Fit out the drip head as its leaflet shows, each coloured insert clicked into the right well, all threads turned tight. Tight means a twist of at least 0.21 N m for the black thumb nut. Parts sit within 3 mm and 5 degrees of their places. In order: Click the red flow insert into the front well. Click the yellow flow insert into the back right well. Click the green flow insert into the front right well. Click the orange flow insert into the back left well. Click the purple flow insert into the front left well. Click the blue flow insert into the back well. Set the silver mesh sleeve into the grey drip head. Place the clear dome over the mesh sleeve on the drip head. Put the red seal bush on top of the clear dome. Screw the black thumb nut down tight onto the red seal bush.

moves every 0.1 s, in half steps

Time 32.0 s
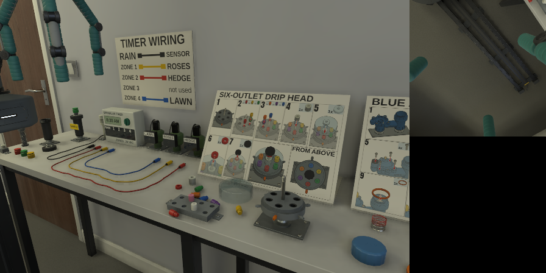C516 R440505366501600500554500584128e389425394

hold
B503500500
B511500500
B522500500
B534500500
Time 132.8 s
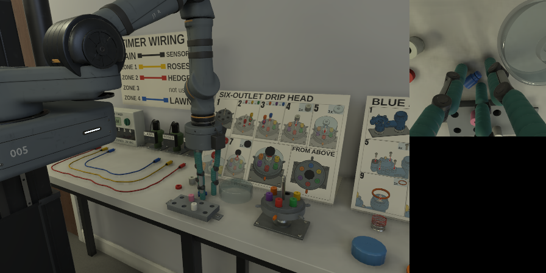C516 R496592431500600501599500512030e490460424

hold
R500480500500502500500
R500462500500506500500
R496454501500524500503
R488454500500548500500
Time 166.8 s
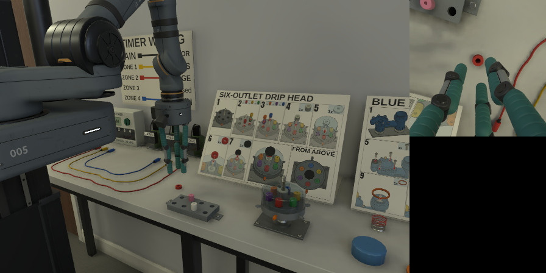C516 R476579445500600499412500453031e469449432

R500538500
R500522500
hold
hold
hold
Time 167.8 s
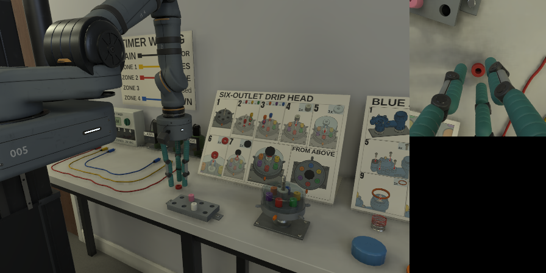C516 R476589445500600499412500453031e472458437

R500516500
hold
hold
R500500500500500500487
hold
hold
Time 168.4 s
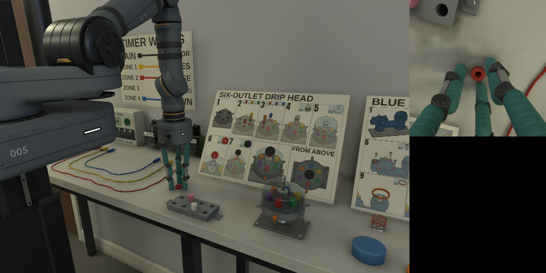C516 R476592445500600500412500453031e472460438

hold
hold
hold
hold
hold
hold
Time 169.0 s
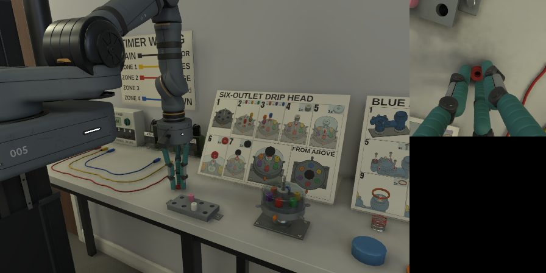C516 R476592445500600500412500453019e472460438

hold
R500482498e496486483
R502464498e492468467
R500448498e487456464
R500438500
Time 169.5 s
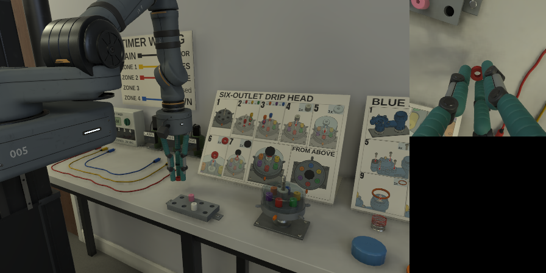C516 R476585445500600500412500453019e470454432

R500434502
R502432500
R507432493
R516430488
R533436476
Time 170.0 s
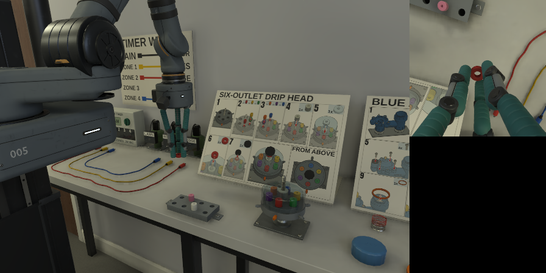C516 R478566443500600500412500453019e466440420

R549446462
R565466448
R579484440
R583496436
R585500435
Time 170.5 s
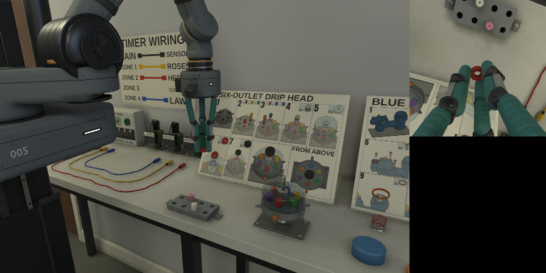C516 R498557428499600500412499453019e474436404

R583500434
R583500434
R583500436
R583502436
R585500435
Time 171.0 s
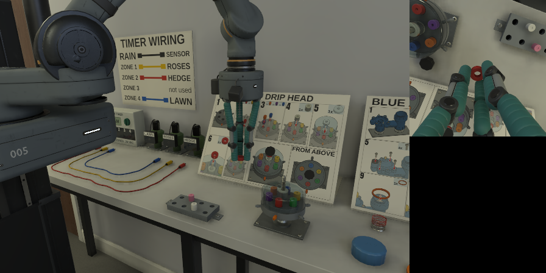C516 R519557412499600500412499453019e486440391

R583500434
R579500440
R570502447
R552500461
R534500474
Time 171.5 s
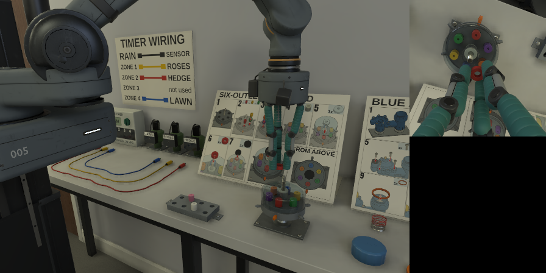C516 R538557396499600500412499453019e496446382

R518500488500500498500
hold
R500500500
hold
hold
R499502496
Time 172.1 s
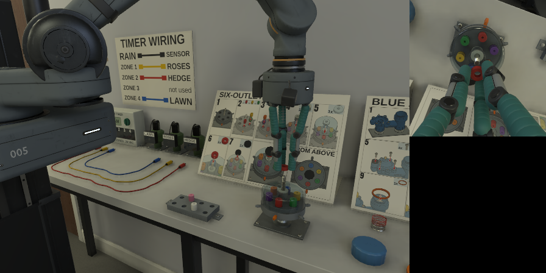C516 R540557395500600500412500453019e497447381

R499506490
R499510490
R499512492
R498510498
R500508500
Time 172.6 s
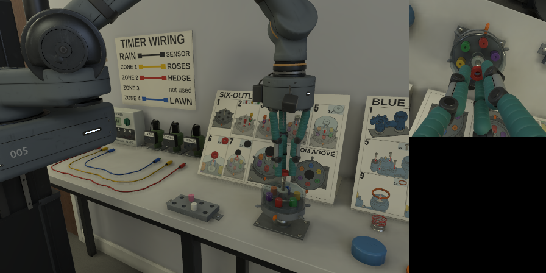C516 R540560393500600500412500453019e498447380

R500508500
R500508500
R500506500
hold
hold
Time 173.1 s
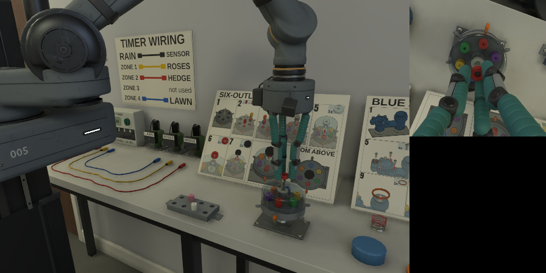C516 R540562393500600500412500453019e499448380

hold
R500508500
R500516500
R500518500
R500514500
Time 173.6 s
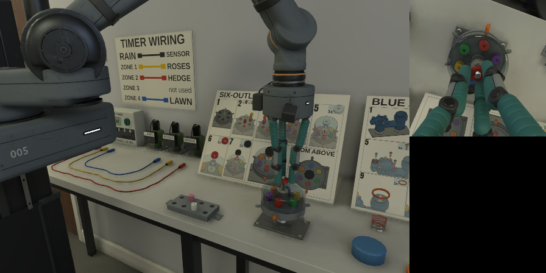C516 R540564393500600500412500453019e500450380

R498508500
hold
hold
hold
R502500500500500500509
hold
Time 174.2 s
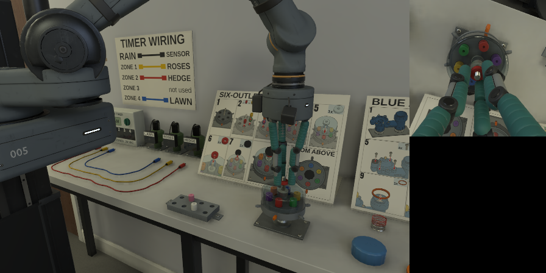C516 R540565393500600500412500453022e500450380

hold
hold
hold
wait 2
R502484500
R503470504498502500516
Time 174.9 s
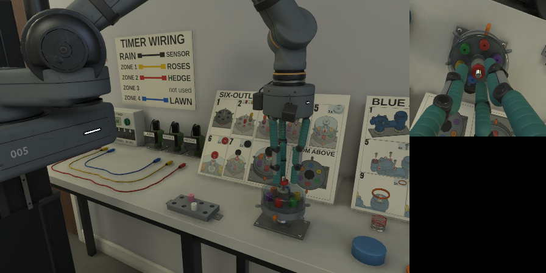C516 R541563393500600500412500453028e500450380

R511474524498506500500
R522486545500510500500
R533498567500516500500
R540506578500520500500
R531522569500518500500
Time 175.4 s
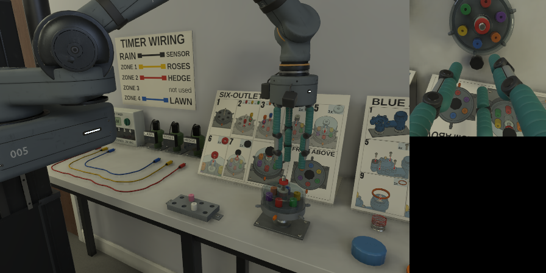C516 R548561408500600499406500465044e502453390

R522540547500512498500
R511550522500506498500
R505554507
R502554502
R500552500
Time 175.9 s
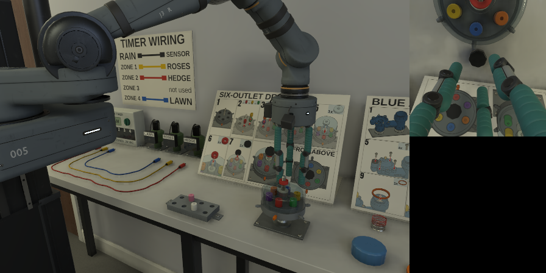C516 R550575413500600499405499470044e507464396

R498546500
R498536500
R500520500
hold
hold
hold
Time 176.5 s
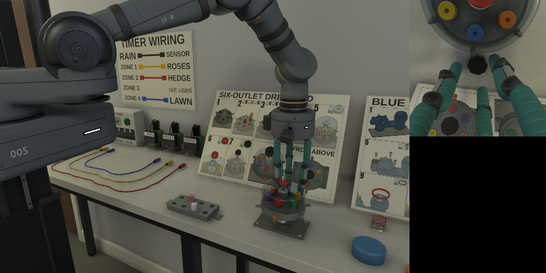C516 R550581413500600499405500469044e509469397

R500512498
R500524498
R500530498
R502530500502500500500
R500528500
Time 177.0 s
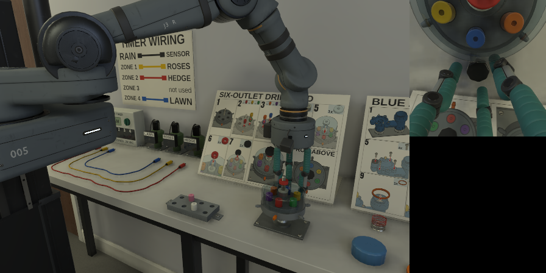C516 R550587413500600500405500469044e511473397

R500520500
R500510500
hold
hold
R500500500500500500485
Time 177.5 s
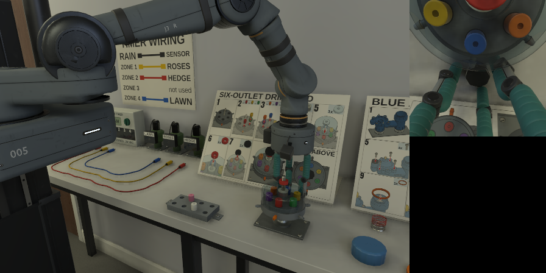C516 R550590412500600500405500469044e511475397

hold
hold
hold
hold
hold
R500484500
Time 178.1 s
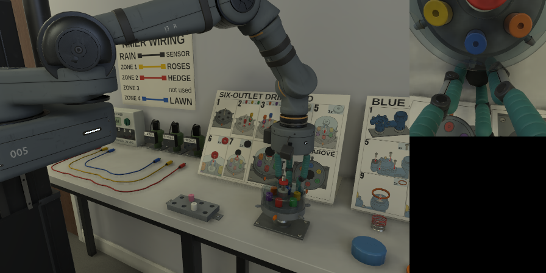C516 R550590412500600500405500469031e511475397

R500466498
R500448498
R500440498
R500436500
R498436498
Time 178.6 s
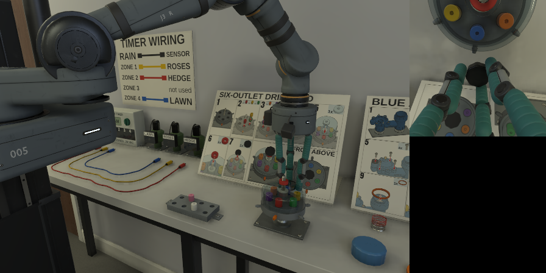C516 R550576412500600500405500469031e508465395

R497434496500496500500
R495432491500488500500
R486436482500474502500
R479444473500462502500
R473460462500448502500
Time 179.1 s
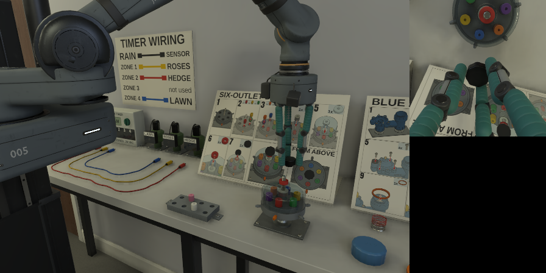C516 R548560409500600500410500456031e501453390

R466478453500438500500
R466492451500436500500
R470498456500442502500
R476502469500454502500
R485502480500470500500
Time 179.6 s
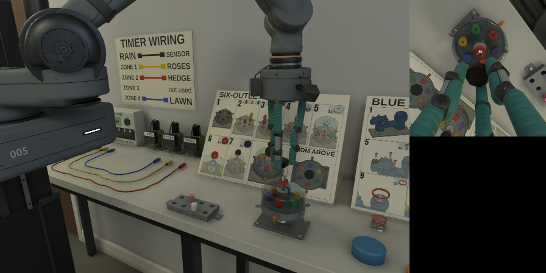C516 R540556397500600500446501416031e496446381

R491500489498486502500
hold
hold
hold
R505504493
